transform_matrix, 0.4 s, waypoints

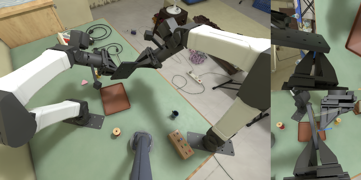R 256 82 221, -31 76 -57, 82 52 25, 8. L 253 148 159, 38 -77 -51, -12 51 -85, 7. Camera -85 11 595, 51 10 -85, 19 -98 0
right matrix: -0.485 0.817 -0.313 0.256 0.384 0.520 0.763 0.082 0.786 0.250 -0.566 0.221; gripper: 0.008
left matrix: -0.917 -0.116 0.382 0.253 -0.385 0.512 -0.768 0.148 -0.106 -0.851 -0.514 0.159; gripper: 0.007

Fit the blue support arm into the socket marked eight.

right matrix: -0.485 0.817 -0.313 0.257 0.384 0.520 0.763 0.083 0.786 0.250 -0.566 0.222; gripper: 0.000
left matrix: -0.920 -0.122 0.372 0.251 -0.381 0.505 -0.775 0.147 -0.093 -0.854 -0.511 0.160; gripper: 0.000
